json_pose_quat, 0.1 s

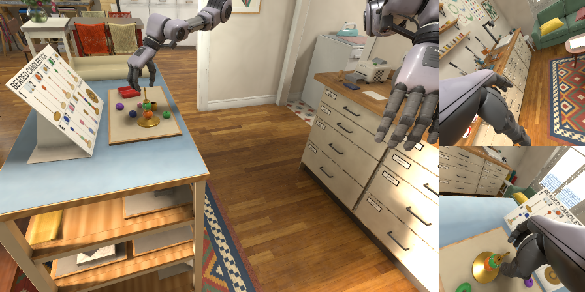R 457 -333 170, 0 0 -100, 98 -18 0, 43, tips 15 18 124, 23 76 125, 5 75 125, -11 40 66, -27 38 59. L 593 424 333, 0 0 -100, -100 0 0, 96, tips 15 12 123, 26 -105 124, 5 -106 125, -16 -106 122, -40 -102 103. Base. Camera 1092 346 542, -72 -38 -58, -51 86 6
{"right": {"position": [0.457, -0.333, 0.170], "rotation": [0.001, -0.768, -0.641, -0.001], "gripper": 0.043, "thumb": [0.015, 0.018, 0.124], "index": [0.023, 0.076, 0.125], "middle": [0.005, 0.075, 0.125], "ring": [-0.011, 0.040, 0.066], "little": [-0.027, 0.038, 0.059]}, "left": {"position": [0.593, 0.424, 0.333], "rotation": [0.000, -0.707, 0.707, 0.000], "gripper": 0.096, "thumb": [0.015, 0.012, 0.123], "index": [0.026, -0.105, 0.124], "middle": [0.005, -0.106, 0.125], "ring": [-0.016, -0.106, 0.122], "little": [-0.040, -0.102, 0.103]}, "base": [0.000, 0.000, 0.000]}

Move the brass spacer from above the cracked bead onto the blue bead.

{"right": {"position": [0.457, -0.332, 0.139], "gripper": 0.024, "thumb": [0.015, 0.028, 0.124], "index": [0.022, 0.065, 0.125], "middle": [0.005, 0.064, 0.125]}}
